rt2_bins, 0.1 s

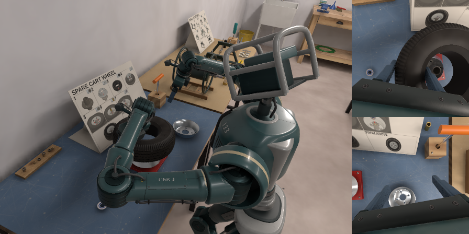R 455 -325 185, 32 -8 -94, 18 -97 14, 110. L 467 83 159, 35 -10 -93, -36 -93 -4, 71. Base. Camera 44 780 844, 27 -78 -56, -92 -39 10

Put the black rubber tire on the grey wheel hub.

0 128 128 128 128 128 128 0 127 126 119 127 128 126 114 128 128 128
